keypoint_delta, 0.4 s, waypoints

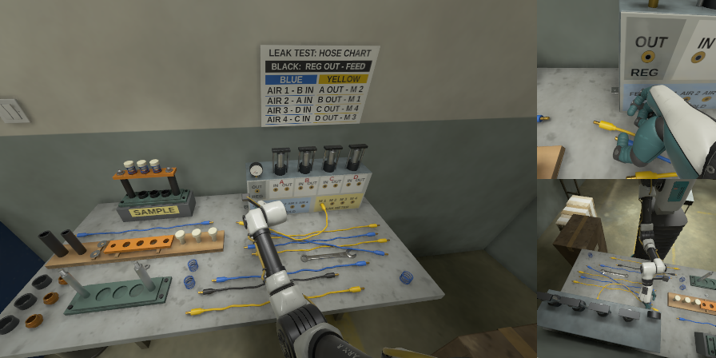R -70 598 583, -53 84 13, 24 0 97, 18, tips 17 24 107, 17 70 108, 6 44 74, -10 40 66, -22 39 59. Base. Head -22 33. Camera 1498, 0 56 83, 100 -1 0

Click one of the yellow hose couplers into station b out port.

R460530514527517486528517495t500500500m500500499r500500500l500500500 B500500500
